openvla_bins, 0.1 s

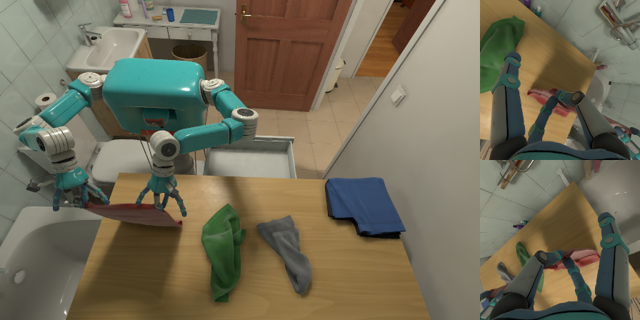R -497 142 729, 7 92 39, -13 -38 92, 1, tips 0 0 121, 75 0 122, 0 14 122, -75 0 122. L -249 152 733, -18 91 38, -15 36 -92, 0, tips 0 0 122, 77 0 122, 0 -14 121, -76 0 122. Base. Camera 1881, 4 -57 -82

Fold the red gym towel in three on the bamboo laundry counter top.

128 125 119 123 125 124 0 128 128 128 128 128 128 128 128 128 128 128 128 128 125 119 123 130 133 0 128 128 128 128 128 128 128 128 128 128 128 128 128 128 128
